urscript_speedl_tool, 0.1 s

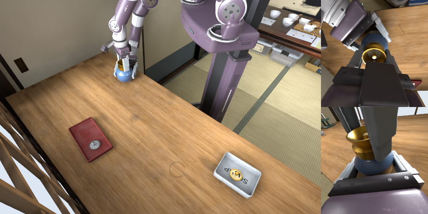R -183 665 828, -15 28 -95, -99 1 16, 92. L -181 608 834, 0 100 0, 51 0 -86, 60. Camera 694, 2 75 66, 100 -2 0

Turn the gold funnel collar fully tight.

speedl(in_tool([0.000, 0.000, 0.000, 0.00, 0.00, 0.00]), a=5) # right
rq_move(30) # right
speedl(in_tool([0.006, 0.004, 0.000, 0.03, -0.05, 0.54]), a=5) # left
rq_move(121) # left
